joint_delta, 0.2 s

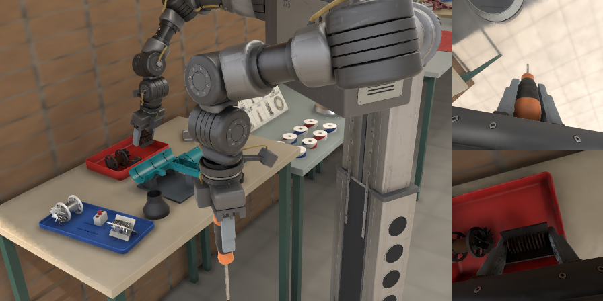R joints 78 73 -124 101 -43 -33 -6, 383 -598 70, 18 -33 -93, -87 -49 0, 62. L joints 109 45 -119 115 -70 7 147, 470 319 273, -1 -1 -100, 19 98 -1, 29. Torso joints 885. Base. Camera 739 986 791, -35 -83 -44, -91 40 -4

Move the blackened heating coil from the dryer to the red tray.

R497499500497505502498495 L500500500501500500501471 B500500500
